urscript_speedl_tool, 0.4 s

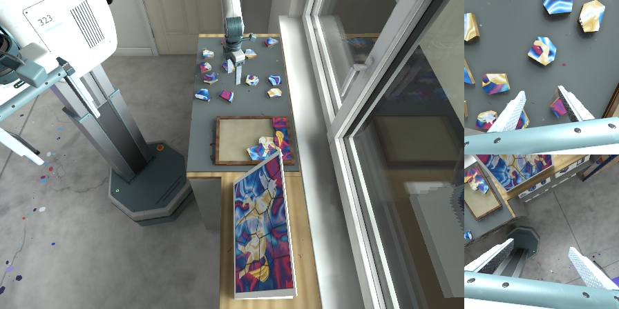R -334 443 302, 0 100 0, -58 0 -81, 128. L 6 934 972, 0 100 0, 43 0 -90, 76. Base. Camera 1004, 0 87 50, 100 0 0

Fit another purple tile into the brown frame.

speedl(in_tool([0.000, 0.000, 0.000, 0.00, 0.00, 0.00]), a=5) # right
rq_move(0) # right
speedl(in_tool([0.049, -0.213, 0.037, -0.01, -0.01, -0.06]), a=5) # left
rq_move(104) # left
set_base([0.000, 0.000, 0.000])
